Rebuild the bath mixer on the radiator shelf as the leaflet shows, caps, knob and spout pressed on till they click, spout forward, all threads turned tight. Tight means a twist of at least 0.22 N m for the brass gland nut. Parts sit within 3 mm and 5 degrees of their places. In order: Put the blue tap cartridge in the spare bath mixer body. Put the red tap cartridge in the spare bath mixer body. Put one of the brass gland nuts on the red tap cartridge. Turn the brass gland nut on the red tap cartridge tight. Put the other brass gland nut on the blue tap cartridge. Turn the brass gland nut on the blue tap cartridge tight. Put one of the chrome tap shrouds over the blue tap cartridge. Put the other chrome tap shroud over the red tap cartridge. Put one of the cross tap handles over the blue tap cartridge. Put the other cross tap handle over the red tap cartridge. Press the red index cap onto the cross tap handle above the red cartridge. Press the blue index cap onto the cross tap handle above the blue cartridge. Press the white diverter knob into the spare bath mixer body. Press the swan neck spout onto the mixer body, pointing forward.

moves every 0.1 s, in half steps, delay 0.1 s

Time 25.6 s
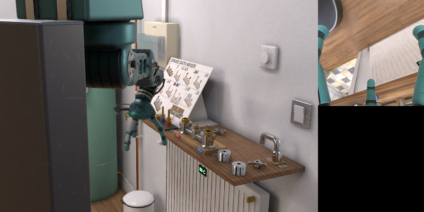C514 R485618587500600500560500580147t500416653i573542653m427542653e486540539

hold
R500496500
R500486500e500486500
R500470500e500472500
R500456500e500456500
R501446498e501440503
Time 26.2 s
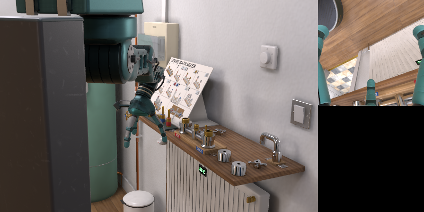C514 R485614587500600500560500580147t500416653i573542653m427542653e486537539

R501446498e501440503
R501450498e500448500
R500454500e500454500
R500458500e500458500
R500456500e500456500
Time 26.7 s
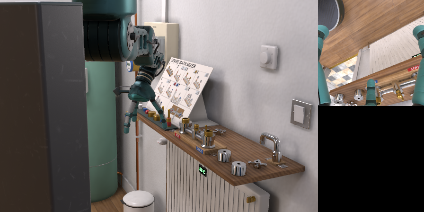C514 R485601587500600500560500580147t500416653i573542653m427542653e486523539

R500456500e500456500
R500456500e500458500
R501460498e500460500
R500458500e500458500
R500462500e500464500
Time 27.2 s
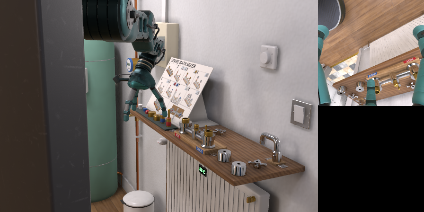C514 R485590587500600500560500580147t500416653i573542653m427542653e486512539

R500474500e499482497
Re500496496
hold
hold
hold
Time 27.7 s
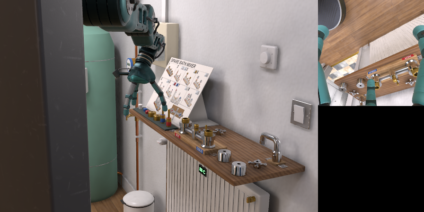C514 R485586587500600500560500580147t500416653i573542653m427542653e486508539

R500498500
R504498500t500503500i497498500m503498500
R520498497500504500500t500509500i493496500m507496500
R532500495500508500500t500512500i490494500m510494500
R525500497t500510500i491495500m509495500
Rt500507500i491495500m509495500
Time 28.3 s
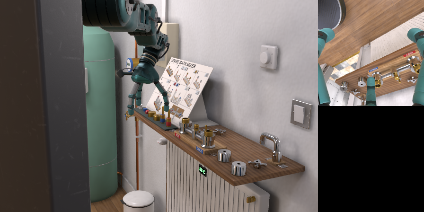C514 R489586587500600500562500578130t500427653i564537653m436537653e488508539

Rt500505500i491495500m509495500
Rt500505500i491495500m509495500
Rt500506500i491495500m509495500
Rt500507500i490495500m509495500
Rt500508500i490494500m510494500
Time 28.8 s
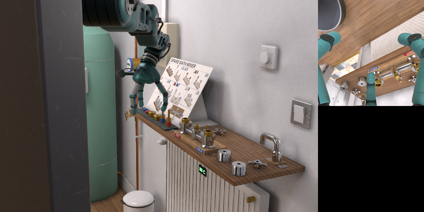C514 R489586587500600500562500578103t500436653i550529653m450529653e488508539

R504500501502500501500t500508500i490494500m510494500
R507502505504496501500t500508500i490494500m510494500
R513506511507494503500t500508500i490494500m510494500
R519510516512490503500t500508500i489494500m511494500
R526512521517486505500t500511500i489494500m511494500
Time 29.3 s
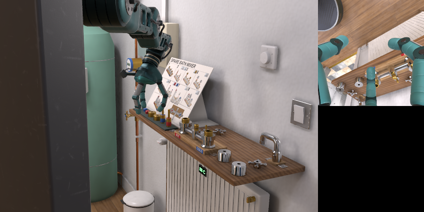C514 R491587588499600504560498580071t500449653i535520653m465520653e489510538

R533512526522482504500t500512500i494496500m510494500
R540514529525480503500t500513500i495497500m505497500e522528487
R545514528528476505500t500513500i496498500m503498500e525540486
R550516526531472504500t500504499i493496498m506497498e527550481
R555512524532468502500t500511496i484490493m516491493e530548473
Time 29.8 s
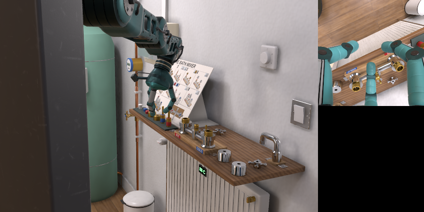C514 R500590595492597524545482587043t500468653i525514653m475514653e494517535

R559512519535464499500t500503499i498499499m502499499e529556475
R562508512536460497500t500508498i495497498m505497498
R564506502535458494500t500499502i508505503m491505503
R566506490533456492500
R566506479533452487500
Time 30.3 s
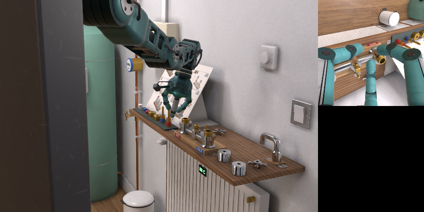C514 R516592599481586547514455588030t500474651i519511651m480511651e502530528

R565504466530450484500
R562504451525448480500
R562504436522448477500
R558506424519448473500
R554506412514448471500
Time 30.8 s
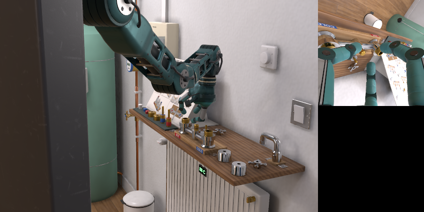C514 R532593587471578555468438571038t500473652i524514652m476514652e508546515

R550506401508448469500
R546506394504450469500
R544508388500452468500
R540506382494454467500
R534504380489456468500
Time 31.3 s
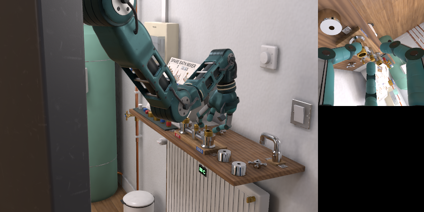C514 R544595560470584546426450544038t500473652i524514652m476514652e508561498

R529502378487460469500
R526500381484464470500
R520498383481468473500
R516494390480470475500
R513492397479474477500
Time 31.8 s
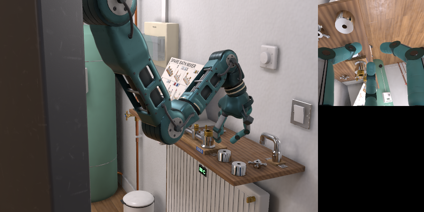C514 R552595529482595525405477521038t500473652i524514652m476514652e503571483

R510492405478478479500
R506490414479482483500
R502490423482484486500
R502490436484486487500
R501492449487490490500
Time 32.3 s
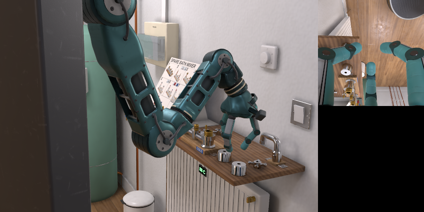C514 R554593506495600507400495506038t500473652i524514652m476514652e498575474

R499492463490494494500
R498496478493496497500
R500498489
hold
hold
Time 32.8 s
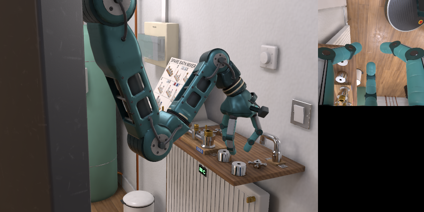C514 R554591498500600500400500501038t500473652i524514652m476514652e495577471

hold
B501500502
B504500508
B508500518
B512500528
R500502504 B516501537
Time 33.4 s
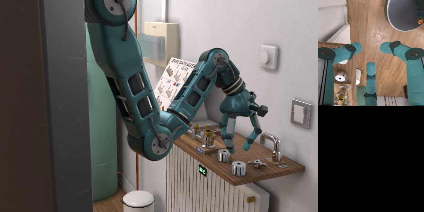C514 R553591501500600500400500499038t500473652i524514652m476514652e495577473

B520501545
R499500504 B523501553
B527501560
B530502568
B532502574
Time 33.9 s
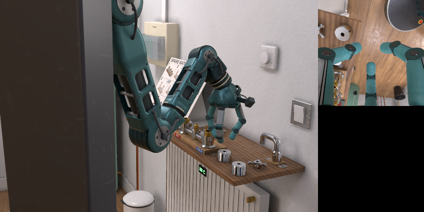C514 R547591525499600500402500483038t500473652i524514652m476514652e495577487

R499502504 B534503578
R499500504 B536503581
B537503583
B538503584
R498500499501498498500 B538503586
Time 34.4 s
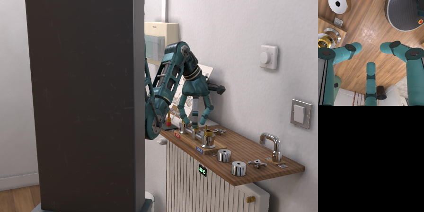C514 R528591562499600500410499456038t500473652i524514652m476514652e489577511

B538503586
R498500499500500500500 B537503584
B537503581
B535503578
B532503573
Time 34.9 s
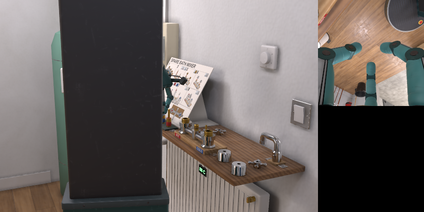C514 R497591594500600500428500430038t500473652i524514652m476514652e475577533

B529502567
B527502559
B524502553
B521501546
B517501537
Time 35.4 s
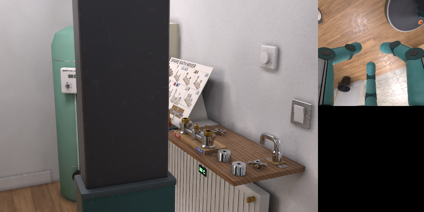C514 R467591611500600500447500415038t500473652i524514652m476514652e460577547

R503500499 B513501528
B508501520
B504501510
R503498497 B504501499
B512501486
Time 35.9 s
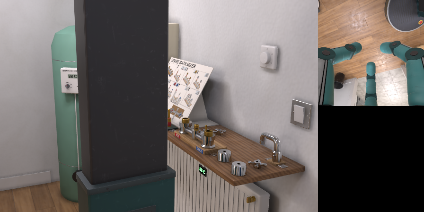C514 R455591616500600500454500411038t500473652i524514652m476514652e453577551

R502500501 B523500470
B535499453
R497506512 B544498439
R500504511 B553497430
R502502505500502500500 B559496422
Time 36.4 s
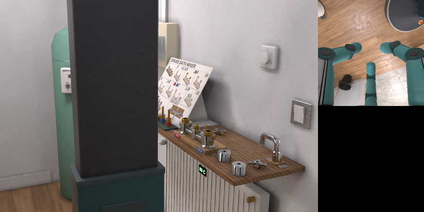C514 R462591628500600500445500416038t500473652i524514652m476514652e453577564

B562495417
B563495416
B562495419
B559495424
B553496431
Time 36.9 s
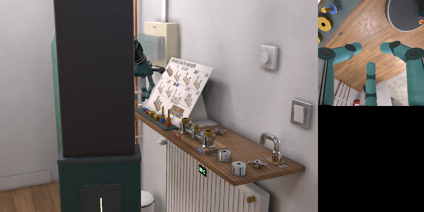C514 R485591655500600500424500435038t500473652i524514652m476514652e459577595

B546496442
B536497455
B525498470
B513499486
R496496494500498500500
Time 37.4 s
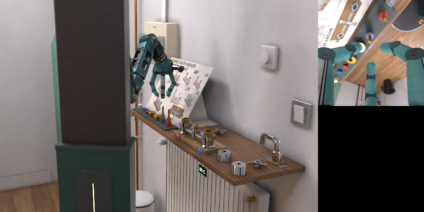C514 R506592669500600500413500451038t500473652i524514652m476514652e468577614

hold
hold
hold
hold
hold
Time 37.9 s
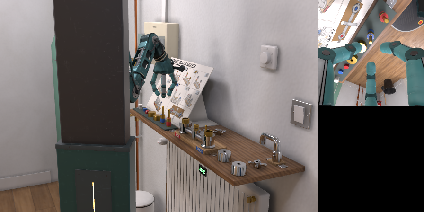C514 R506591668500600500413500451038t500473652i524514652m476514652e469577616

hold
hold
R499502497t500501500
R496516499t500505500i497498501m503498501
R496534500
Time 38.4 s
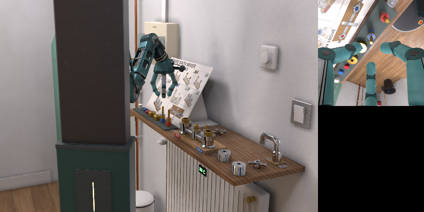C514 R506591669500600500413500451038t500473652i524514652m476514652e469577615

R496550500500498500500t500504500i496498500m504498500
R496558500t500503499i496498498m504498498
R496558499t500507497i491495496m509495496
R498554499t500501499i498499499m502499499
R500542500t500503499i496498499m504498499
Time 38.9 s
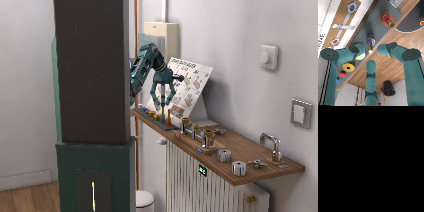C514 R505603669500600499413499450024t500480651i517510651m482510651e465579609

R500530500t500496502i504502502m497502502
hold
R500504500
hold
hold
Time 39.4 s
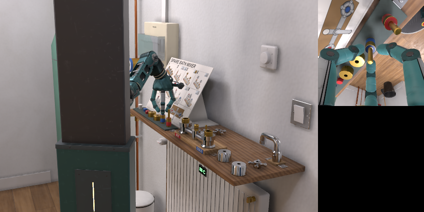C514 R505610669500600500413500450026t500478652i519511652m481511652e464580606

Rt500503500i498499500m502499500
Rt500505500i496498500m504498500
Rt500505500
Rt500505500i496498500m504498500
Rt500505500i496498500m504498500
Rt500505500i496498500m504498500
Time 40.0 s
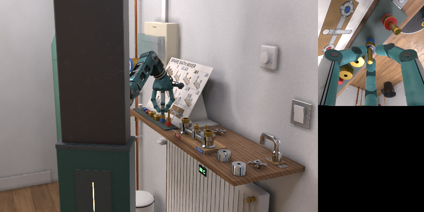C514 R505610669500600500413500450017t500484652i515509652m485509652e464580606

Rt500505500i496498500m504498500
Rt500505500i496498500m504498500
Rt500505500i496498500m504498500
Rt500500499i496498500m500500499
Rt500510495i489493493m512493493
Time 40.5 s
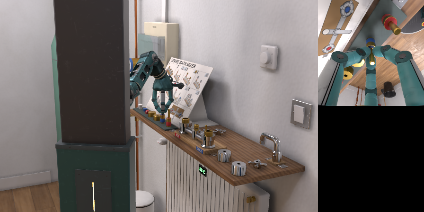C514 R505610669500600500413500450006t500490653i511506653m489506653e464580606

Rt500519488i478487483m524486483
R500496500t500521488i477487482m525485482
R500476500t500518489i479488484m523487483
R501450498m523487484
R506422490500502500500t500517490
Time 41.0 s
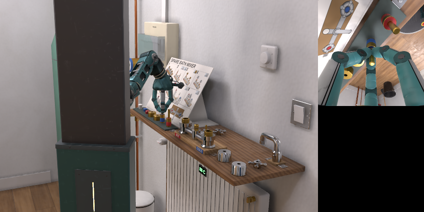C514 R505608669500600500413500450002t500492652i508505652m490506652e464580606

R513408477500506500500t500518489i478487483m524486482
R521414459500512500500t500520487i475486480m527484479
R529430443500516500500t500523485i472484477m529483476
R538456425500524500500t500524484i471484475m531482474
R544478410497530501500t500523484
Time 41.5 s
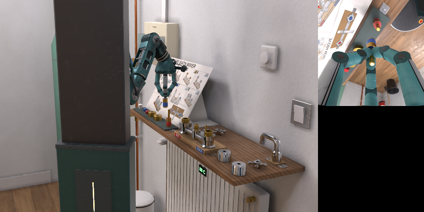C514 R509588661500600501410501457002t500493652i508505651m490506652e469578612

R548494401497534501500
R549500399498536499500
R550502401498536499500
R550502401498538499500
R549502403498538499500
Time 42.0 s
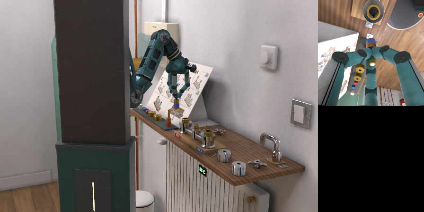C514 R521586637500600501401500484002t500493651i508505651m490506652e472579605

R549504403498538499500
R550504401498538499500
R550504401498538499500
R550502401498538499500i471485476
R550502401498536499500t500522486i471485476
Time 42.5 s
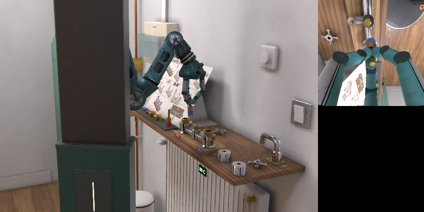C514 R533587612500600501402500518001t500493651i508505651m490506652e476579598

R549506403498534499500i471485476
R547510409498530499500i471485475
R537516429498522499500i471485475
R525518454498514499500t499522485i471485475
R513514479499508497500i471485476
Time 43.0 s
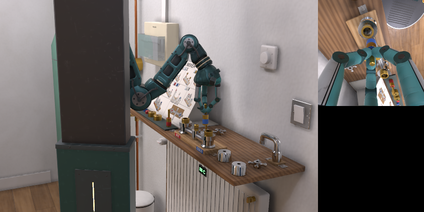C514 R544589588499600501410499544002t500493651i508505651m490506652e482578592

Ri471485475
R498500499t499522485i471485475
Rt499522485i471485475m531482473
R501500498t499522485i470486475
R503504497503500503500i470486476
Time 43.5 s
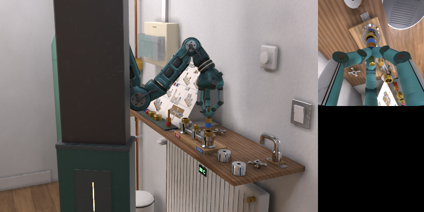C514 R546590586501600500412500547002t500493651i508505651m490506652e482578592

R503506497507500505500i470486476
R503508497507500505500i470486476
R503510499t499522486i470486476
R500510500t499522486i470486476
R497512501t499522485i470486475
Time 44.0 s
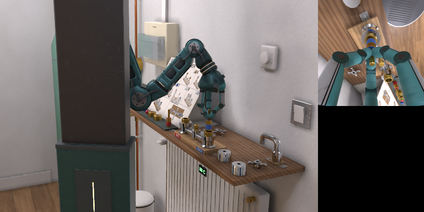C514 R547592585498600504412496547002t500493651i508505651m490506652e483577591

R499512502t499522485i470486475
R500512500t499522485i470486475
R500512500t499522486i470486476
R500512500t499522486i470486476
R500510500t499522485i470486475
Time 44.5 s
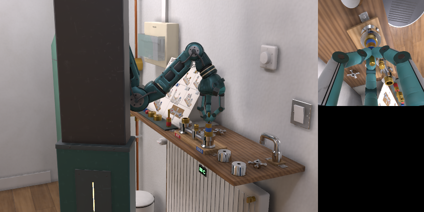C514 R546595585498600504412496547002t500493651i508505651m490506652e480578591

R498510499t499522485i470486475
R498512499t499522485i470486475
R500512500t499522485i470487475m532482473
R500512500t499522486i470487476
R500512500t499522486i470487476
